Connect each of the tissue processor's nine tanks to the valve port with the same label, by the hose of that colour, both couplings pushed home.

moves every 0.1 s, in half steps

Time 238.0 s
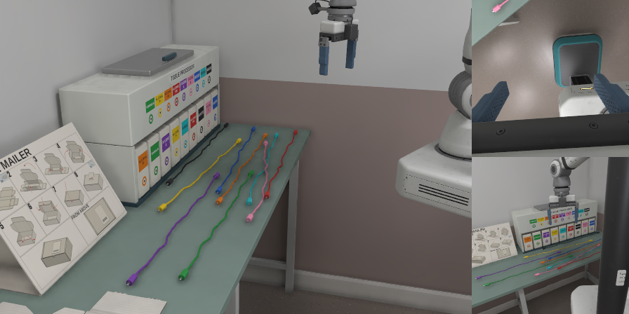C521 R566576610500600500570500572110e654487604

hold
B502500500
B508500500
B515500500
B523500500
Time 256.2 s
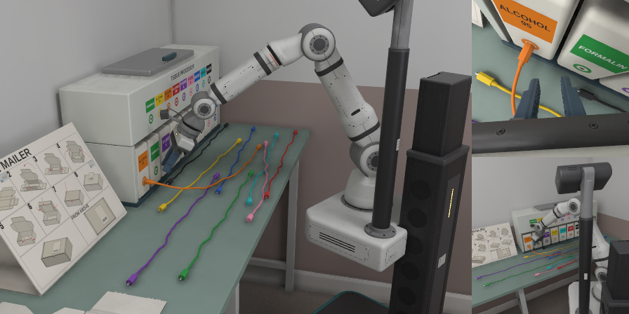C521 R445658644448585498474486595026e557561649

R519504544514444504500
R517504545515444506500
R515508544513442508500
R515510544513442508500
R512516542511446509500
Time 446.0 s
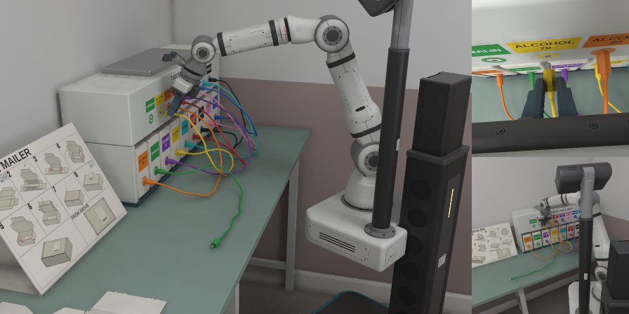C521 R448621665455589513527500596014e567556654

R488500502
R485500505499500498500
R483500506
R481500506501500502500
R477502508
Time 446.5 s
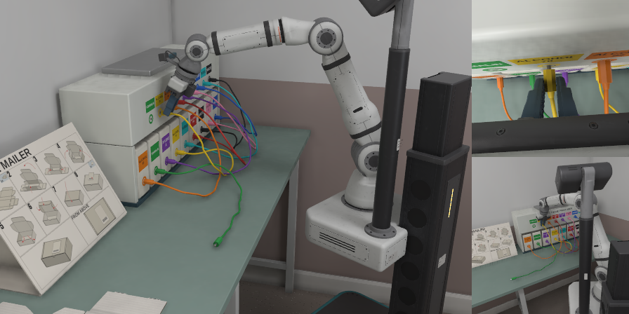C521 R445621666457590512527500596014e563558655

R473502509
R469502508
R475502508500500506500
hold
hold
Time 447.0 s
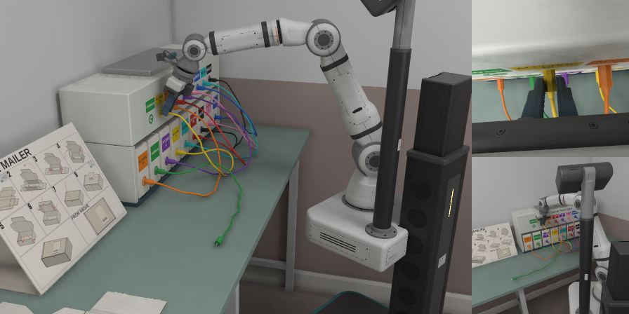C521 R444621666458590512527500596014e561559655

R487502504502500506500
R498502501
R502500499
R504500499501500502500
hold
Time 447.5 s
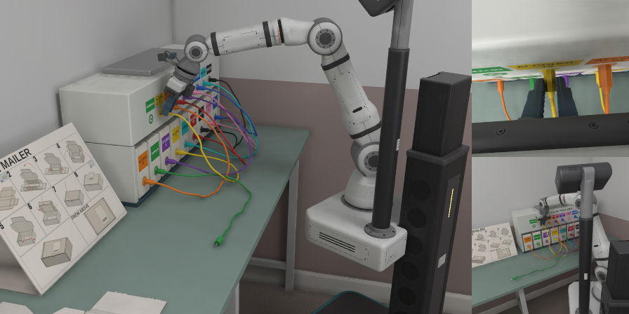C521 R444621666456589513527500596014e563558655

hold
hold
hold
R504500499500500500510
hold
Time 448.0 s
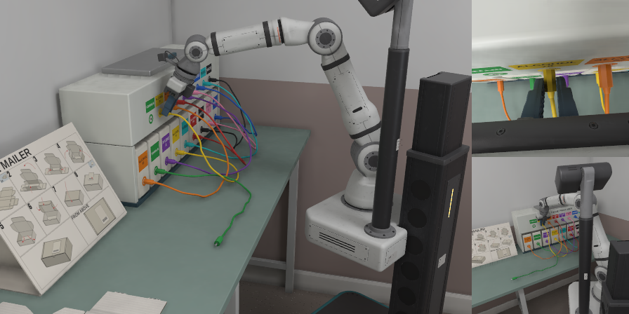C521 R444621666456589513527500596019e563558655

hold
hold
R503498501
R508488499
R518478492500498500500
R533474472500492500500
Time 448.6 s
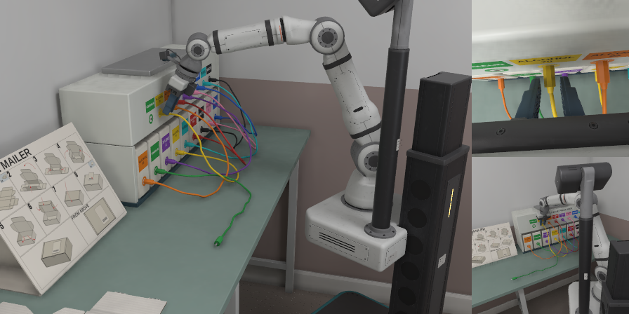C521 R446619666456589512527500596024e565557655

R545478451500484500500
R549498427500470500500
R549522408500460500500
R545542396500454500500
R543548395501454502500
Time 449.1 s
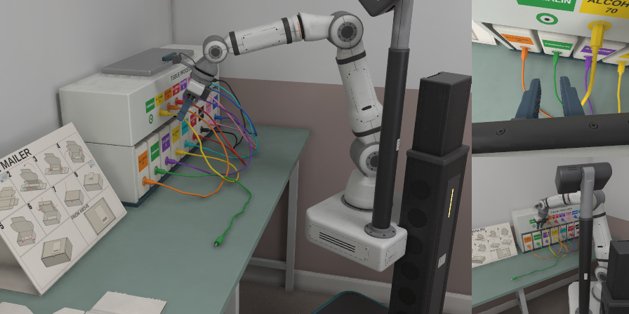C521 R458621646454589500500500600024e577553652

R542550397499454503500
R542550397498454501500
R541550396498454501500
R540550394498452501500
R543548395498452501500
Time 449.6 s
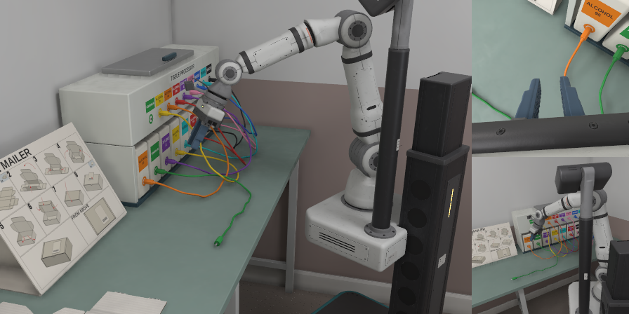C521 R468633622456588483464500593024e581552648

R541548396498454501500
R541550396498454501500
R541550396498454501500
R543550395498452501500
R543550395498452501500
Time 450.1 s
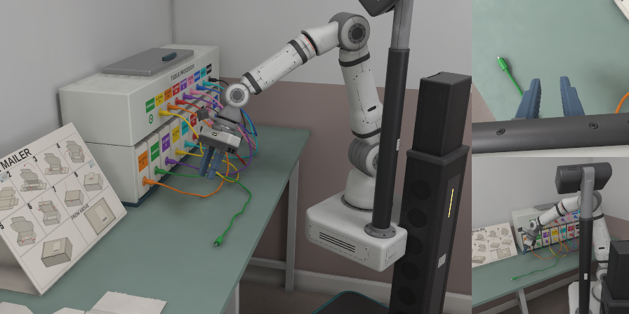C521 R480647593467587465427500568024e578553643

R541552396498454501500
R538552399498454501500
R531556410498458501500
R524558427496464501500
R510554454497474499500
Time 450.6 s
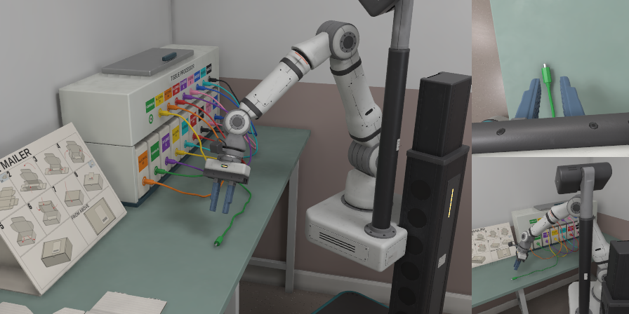C521 R489661569482587454407499536024e568558633

R500544481497484499500
R494526496498492501500
R498510501
hold
hold
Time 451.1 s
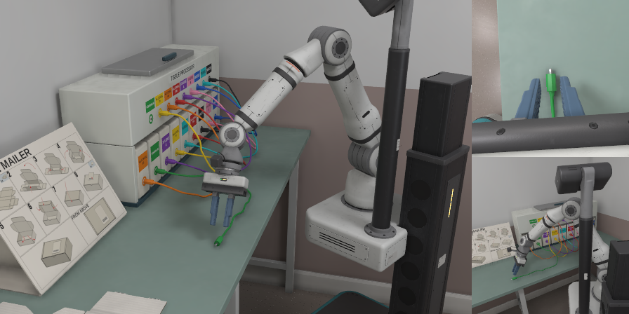C521 R489667567485586452404500529024e563561630

R499518498502502499500
R499538496502504499500
R499548496501504497500
R499540498
R499530498500502500500
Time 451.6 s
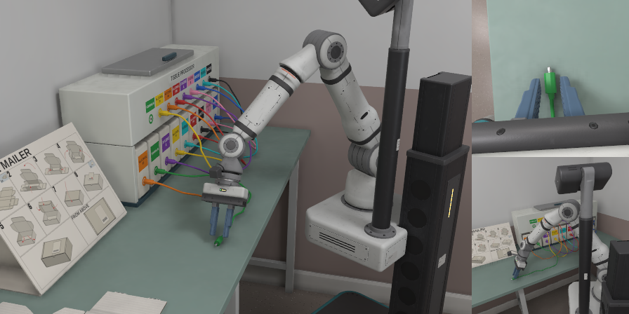C521 R488675566485587453405501531024e560563628

R499522498
hold
hold
hold
R500500500500500500476
hold
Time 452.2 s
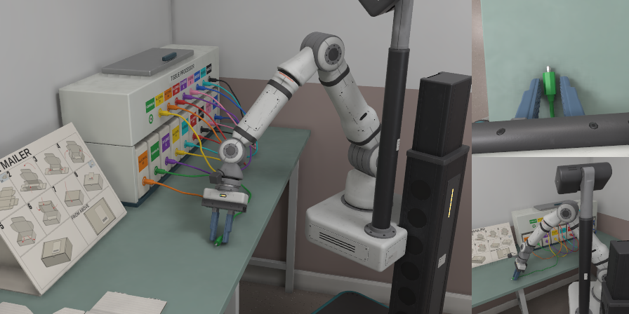C521 R488678566485587453405500531024e558564627

hold
hold
hold
hold
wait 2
R501484502500502500500
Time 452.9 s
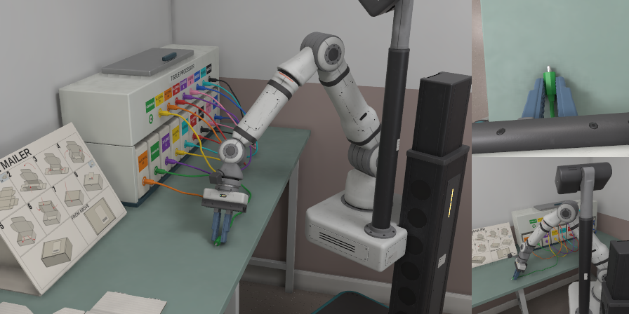C521 R488678566485587453405500532014e558564627

R501466502500506500500
R499444511500514500500
R493432523500524500500
R484422546500534500500
R478422566500540500500
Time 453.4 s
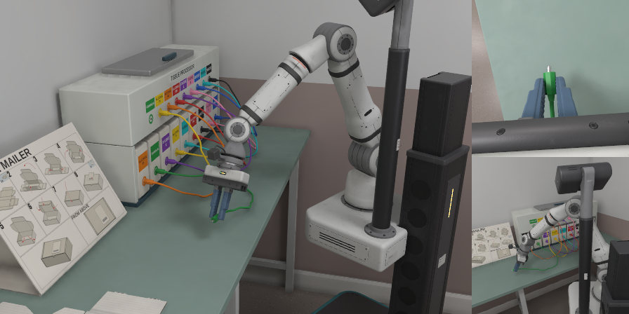C521 R486662572476587457413500550014e567558633

R472430581500544500500
R469438590500544500500
R466444594500544500500
R467446596502546499500
R467446596502546499500
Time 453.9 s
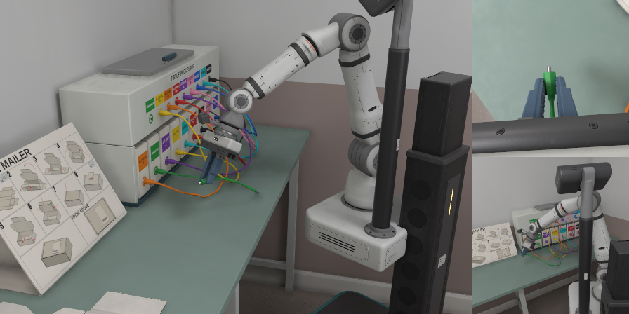C521 R478646596461587469439500579014e578553642

R467446596502546499500
R467446596500546500500
R467446596500546500500
R467446596500544500500
R465446596502544499500
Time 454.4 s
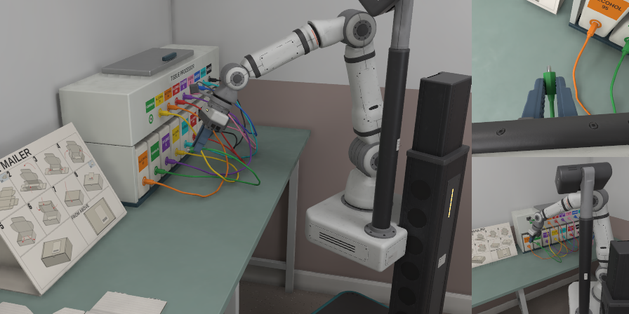C521 R469633620452587486474501597014e584551648

R460448596503546501500
R457450592501546502500
R446458590500544500500
R437466582500544500500
R429480564502540499500
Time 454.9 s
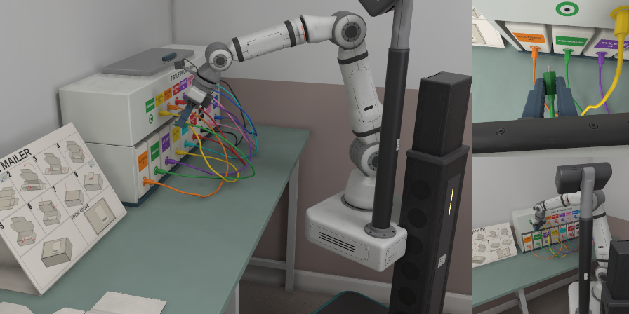C521 R458622641451587504510501600014e578552650

R431488544503532501500
R439498527501522502500
R456502515501512502500
R479500505
hold
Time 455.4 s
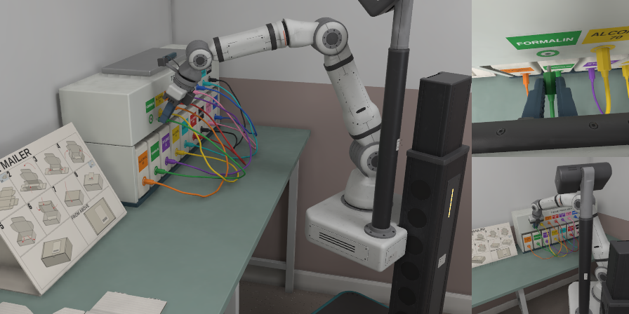C521 R444621648452587514527500596014e565557649

R500498500500500500500
hold
hold
R494502502
R486502503
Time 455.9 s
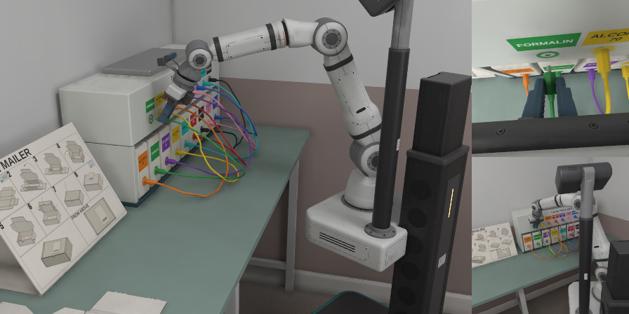C521 R444621648452587514527500596014e565557649

R484502503
R487500504
R487498504
R483500506
R480502504501500502500
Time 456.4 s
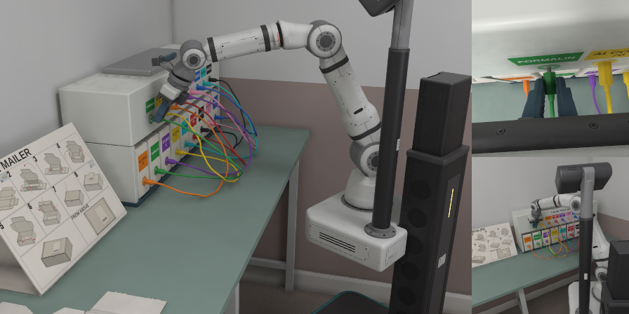C521 R440621649452587514527500596014e561559649

R479502505
R473502507
R469502508499500504500
R473504507500500506500
hold
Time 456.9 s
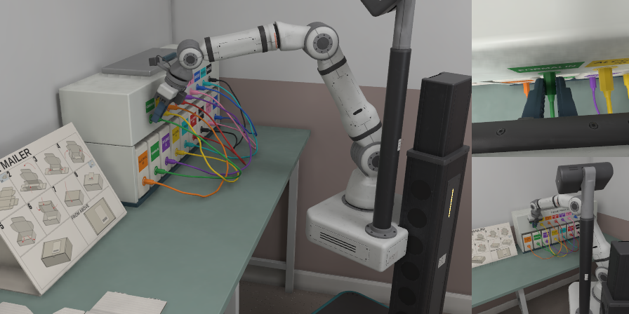C521 R438621650453587513527500596014e558560649

hold
R475504506
R473504507
hold
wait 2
R487504504
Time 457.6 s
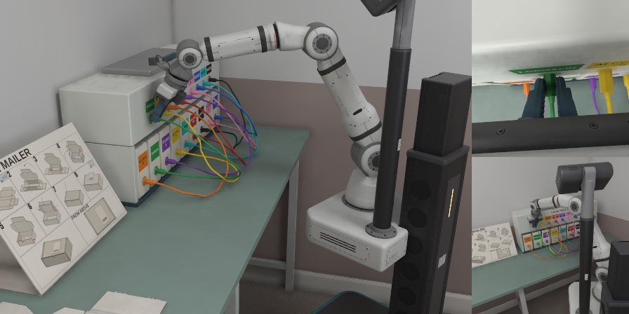C521 R438621650453587513527500596014e558561649

R498504501501500504500
R502502499
R504502499
hold
hold
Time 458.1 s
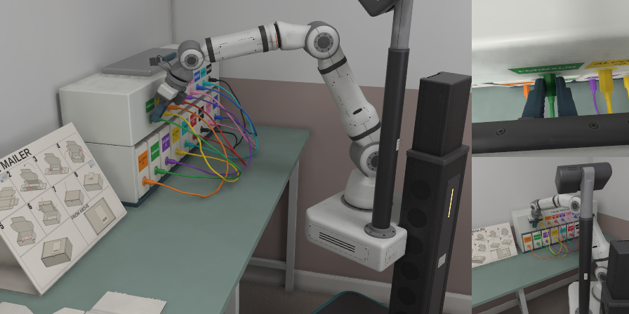C521 R438621650451586514527500596014e560560649

R500500500500500500500
hold
hold
hold
R500500500500500500516
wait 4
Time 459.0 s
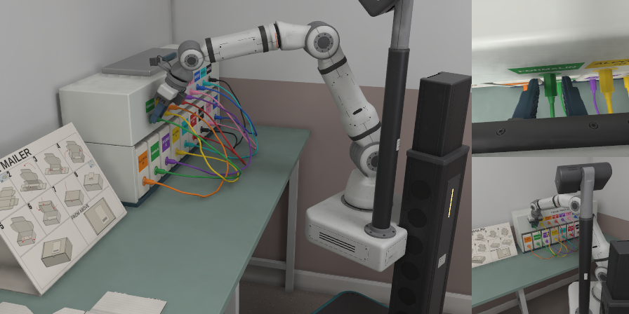C521 R438621650451586514527500596030e560560649

hold
R504496499
R511488496
R523478494499500498500
R535466490
R546460487
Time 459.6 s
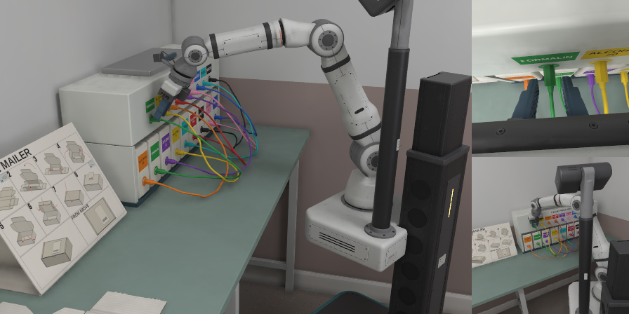C521 R442617649451586514527500596030e563558649

R563454481
R577456478
R583460476
R581466477
R573472480
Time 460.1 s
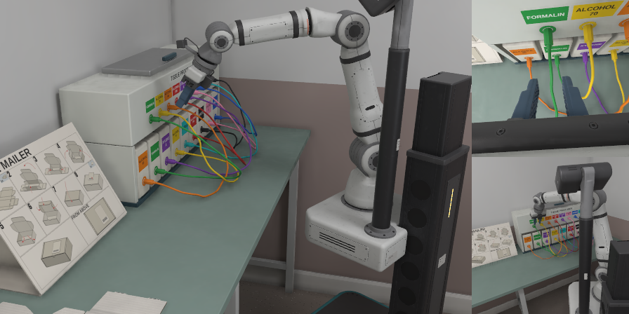C521 R459608644451586514527500596030e582551650

R562478483
R546484487
R529490492
R513494496
hold
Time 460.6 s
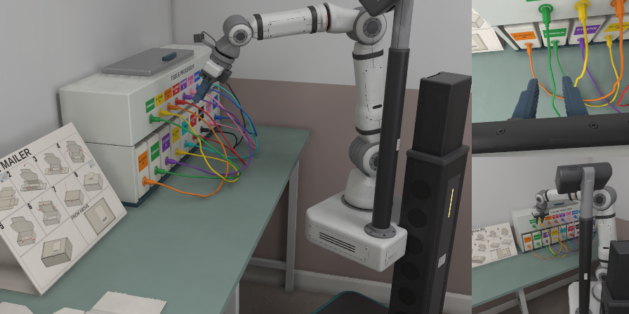C521 R471603640451586514527500596030e592549651

hold
hold
hold
hold
hold
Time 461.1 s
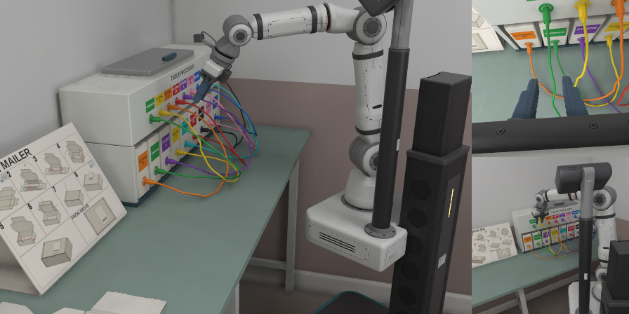C521 R471603640452586514527500596030e591549650

hold
hold
hold
hold
hold
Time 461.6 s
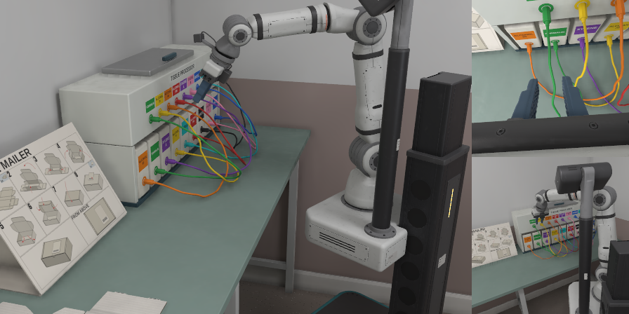C521 R471603640452586514527500596030e591549650

done
